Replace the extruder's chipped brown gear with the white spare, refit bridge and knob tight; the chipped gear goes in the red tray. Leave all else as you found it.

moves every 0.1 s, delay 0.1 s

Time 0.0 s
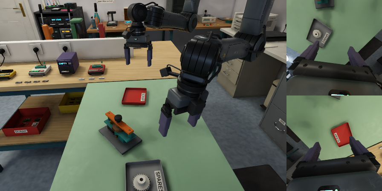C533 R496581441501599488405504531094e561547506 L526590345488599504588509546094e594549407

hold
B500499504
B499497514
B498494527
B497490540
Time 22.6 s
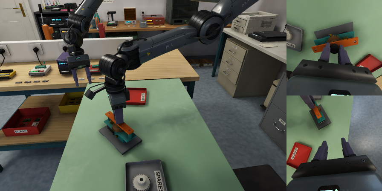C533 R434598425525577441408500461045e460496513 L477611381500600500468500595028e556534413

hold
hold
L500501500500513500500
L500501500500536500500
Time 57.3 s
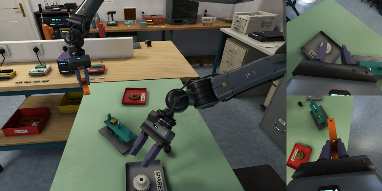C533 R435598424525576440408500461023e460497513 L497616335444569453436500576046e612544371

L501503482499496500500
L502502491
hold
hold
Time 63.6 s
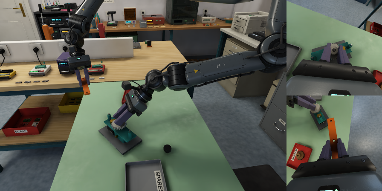C533 R435598424525576440408500461023e460497513 L475613380430568480472500596025e598546378

L500505500
L500505500
L500505500
L500506500
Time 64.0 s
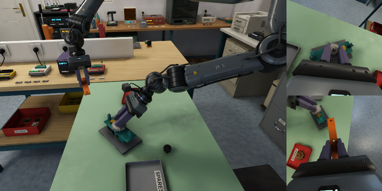C533 R435598424525576440408500461023e460497513 L475615380430568480472500596025e598547378

L500506500
L500504500
hold
hold
L500500500
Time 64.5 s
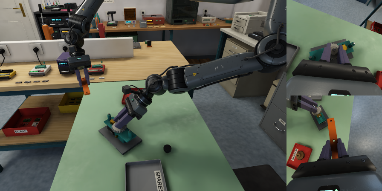C533 R435598424525576440408500461023e460497513 L475617380430568480472499596025e597547379

hold
hold
hold
L500500500500500500510
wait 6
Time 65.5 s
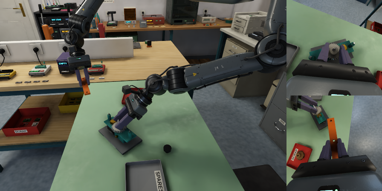C533 R435598424525576440408500461023e460497513 L475617380430568480472500596035e597547379

hold
R505501495500499500500 L501491501500500500512
R511502488500498500500 L503480501
R519503479500496500500 L508471498500500499500
R525503473500494500500 L514469495501499497500
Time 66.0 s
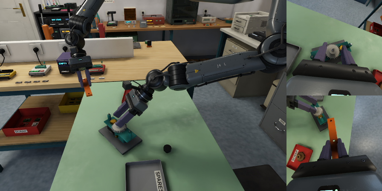C533 R440599420527576441409500458023e460498510 L477609380430569480472499596047e601546376

R530504468500492500500 L522480491504496492500
R532504465500492500500 L528495488506494488500
R533504464500492500500 L531503486507493486500
R533505465500492500500 L533505485507492486500
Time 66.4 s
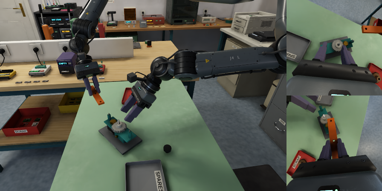C533 R452600407533576445414500449023e463499500 L486604376441578481466497594047e605545373

R533505465500492500500 L534507485507492486500e504506507
R533505465501492500500 L534508485507493486500
R531504466500492500500 L533510487508493486500
R529505468500493500500 L532512487508492485500
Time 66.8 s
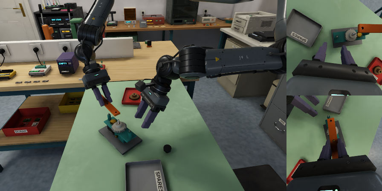C533 R467603391540577450421500438023e469503485 L501607370460590484455496589047e607546375

R523509476500494500500 L530516489507492485500
R515511484500496500500 L528518490507492485500
R507513492 L527521491507493486500
R502512497 L525522492507493486500
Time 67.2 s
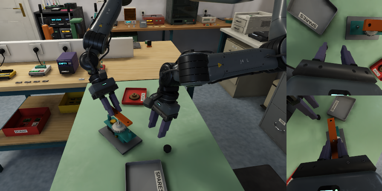C533 R476607382544577453426501432023e479508474 L514613365481598491444497583047e603547377

R501508500 L521521494506493488500
R499503500500500501500 L516518496505495490500
L511513497504497493500
L506507498502498496500
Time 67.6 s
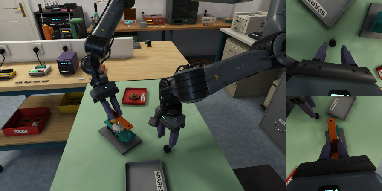C533 R476610382543577453426500432023e482511472 L523622362498600499437500577047e597545377

hold
hold
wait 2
R500501500
R501503500500499499500
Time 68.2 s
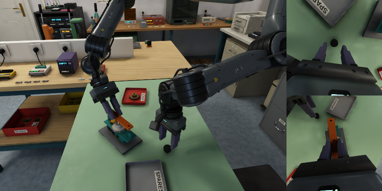C533 R476610382543577453426500432023e482511472 L524623362500600500436500577047e595544377

R502504500500498499500
R501505499
R499505499
R500506500
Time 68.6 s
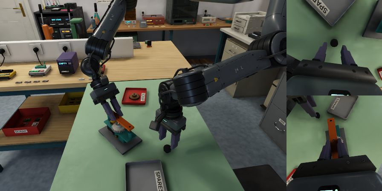C533 R476611382545577454428501431023e484514470 L524623362500600500436500577047e595544377

R501506500
R500505500
R500505500
R500506501
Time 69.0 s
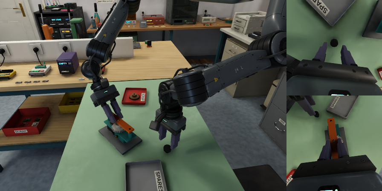C533 R476614382545577454427501431023e487517469 L523623362500600500436500577047e595544377

R501504500
hold
R500501500
hold
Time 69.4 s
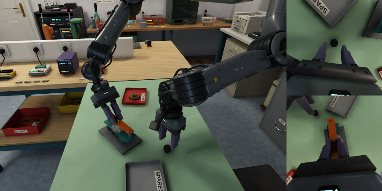C533 R476615382545577454427501431023e489518468 L523623362500600500436500577047e595544377

hold
R500501501500500500521 L500509499
L500517499500499500500
L500518500
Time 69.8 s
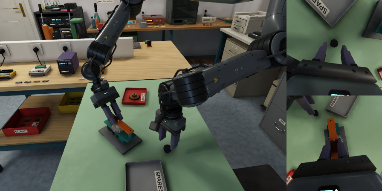C533 R476615382545577454428501431023e489518468 L523625362500600500436500577047e595544377

L500516500
L500514500
L500511500
L500506500
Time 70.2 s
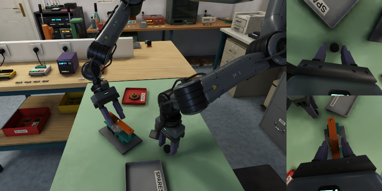C533 R476615382545577454428501431044e489518468 L524632362500600500435500576047e595545378

L500502500
hold
hold
R498490502 L500500500500500500460
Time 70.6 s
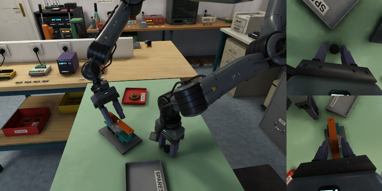C533 R476615382545577454428501431044e489518468 L524634362500600500435500576047e595545378

R495479505 L500500500500500500460
R486471513500502500500 L499500500500500500460
R481470521500504500500
R474478530500506500500 L500500500500500500464
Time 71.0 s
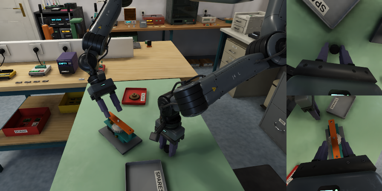C533 R472606386543577453426500433044e479509474 L524634361500600500435500576030e595545378

R468489535500508500500
R466495538500509499500
R465495537499510499500
R465495537499510500500
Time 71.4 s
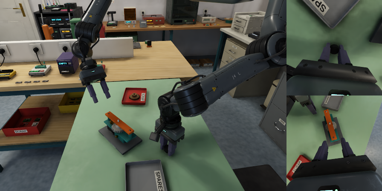C533 R458601401537576447418500443044e467501490 L524634362500600500435500576028e595545378

R465496538500510500500
R466496536500509500500
R468497534500508500500
R475497527500507500500
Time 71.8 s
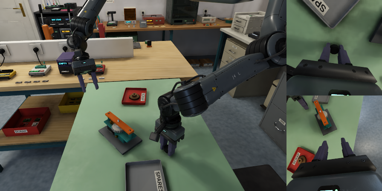C533 R442599417529576442411500455044e461498506 L524634362500600500435500576028e595545378

R482498519500505500500
R490499510500503500500
R495500505
R498500502
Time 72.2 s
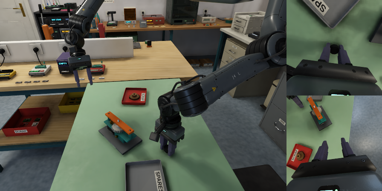C533 R435598424525576440408500461044e460497513 L524634362500600500435500576028e595545378

hold
hold
L499494501500477500500e502508508
L497488502500453500500e502513515
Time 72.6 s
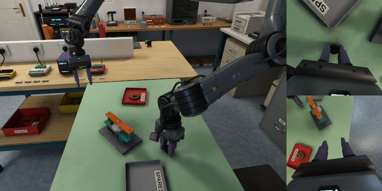C533 R435598424525576440408500461044e460497513 L524633361500600500432500573028e595545378

L497486502500445500500e500512518
L496483501500445500500e497511520
L496479502500445500500e493511524
L494475503500445500500e488511530
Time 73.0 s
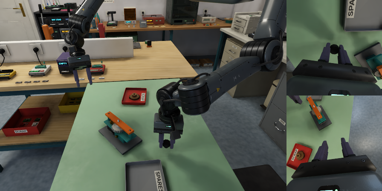C533 R435598424525576440408500461044e460497513 L522626362500600500400500499028e595550386

L491473504500446500500e485513544
L490475504500446499500e485512547
L490476506500445499500
L487475506499445499500
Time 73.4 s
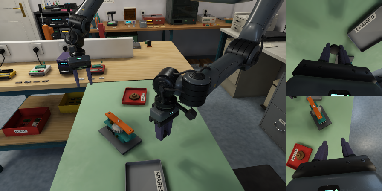C533 R435598424525576440408500461044e460497513 L518613364500600500441500419028e588556406

L481479507500445500500
L477485510500445500500
L475488510500445500500
L473490511500445500500
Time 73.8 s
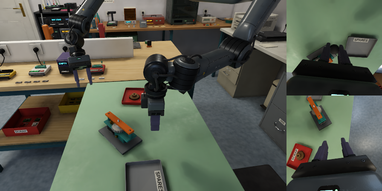C533 R435598424525576440408500461044e460497513 L508606368500600500521500402028e584556410

L472494512500445500500
L471497512499445500500
L472499512499445500500
L472499511500445501500
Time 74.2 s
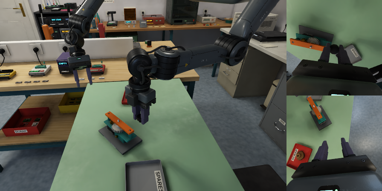C533 R435598424525576440408500461044e460497513 L497604372501600500581499442028e580553409

L472499511500445501500
L473499511500445500500
L476499511500444500500
L479501509499444500500e480485504
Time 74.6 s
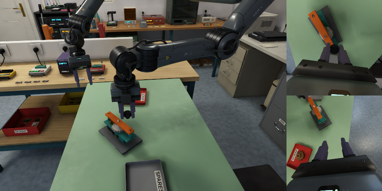C533 R435598424525576440408500461044e460497513 L485604377500600501598500522028e571547409

L483502507499445500500e481485505
L487503505500445500500
L491504504500445500500
L494506502499445500500
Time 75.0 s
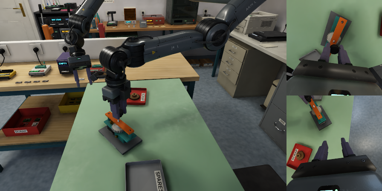C533 R435598424525576440408500461044e460497513 L479605380500600501548499588028e562540411

L497507501499445500500e490489505
L499506501500447500500e498497501
L501505500500466500500e501501500
L500502500500488500500
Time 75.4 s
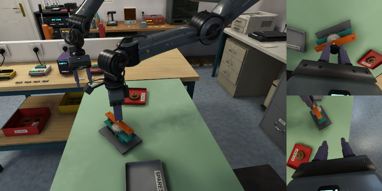C533 R435598424525576440408500461044e460497513 L477608380500600500472500596028e557535413

hold
hold
hold
L500502500
L499504500
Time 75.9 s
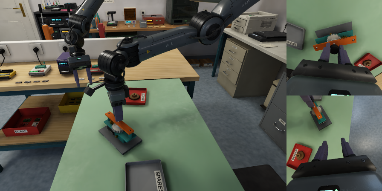C533 R435598424525576440408500461044e460497513 L477608380500600500467500595028e557535413

L499505500
L500505500
L500505500
L500505500
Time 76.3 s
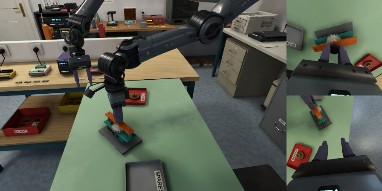C533 R435598424525576440408500461044e460497513 L477610380500600500467500595028e556534413

hold
hold
L500502500500522500500
L500502500500544500500
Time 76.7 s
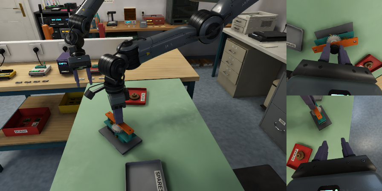C533 R435598424525576440408500461044e460497513 L477611380500600500467500595028e556534413

L500502500500553501500
L500502500500554500500
L500502500500554500500
L500501500500554500500
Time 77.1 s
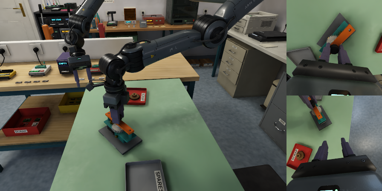C533 R435598424525576440408500461044e460497513 L477611380500600500538500592028e560537411

L500501500500554500500
L500501500500553500500e503499487
L500501500500553500500
L500501500500554500500
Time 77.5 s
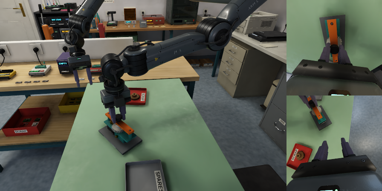C533 R435598424525576440408500461044e460497513 L477611380500600500593500537028e562538406

L500501500500554500500
L500501500500554500500
L500501500500554500500
L500501500500554500500e490481487
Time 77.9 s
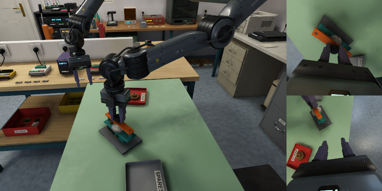C533 R435598424525576440408500461044e460497513 L477611380500600500591500458028e561535401

L500501500500554500500
L500501500500553500500
L500501500500553500500
L500501500500554500500
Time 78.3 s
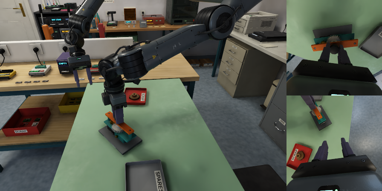C533 R435598424525576440408500461044e460497513 L477611380500600500523500403028e555525396

L500501501500554500500
L500501500500553500500e495491500
L500501500500553500500
L500501500500553500500e500500500
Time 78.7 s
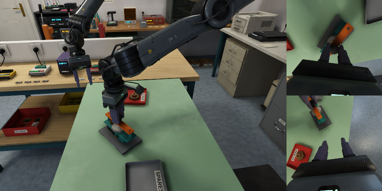C533 R435598424525576440408500461044e460497513 L477611380500600500454500411028e553521396

L500501501500553500500
L500501501500553500500e500501500
L500501500500553500500e502503500
L500501500500553500500
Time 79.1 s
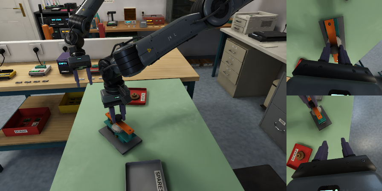C533 R435598424525576440408500461044e460497513 L477611380500600500404500471028e552520396

L500501500500553500500e500500500
L500501501500553500500e502503499
L500501500500553500500e501502500
L500501500500553500500e501501500
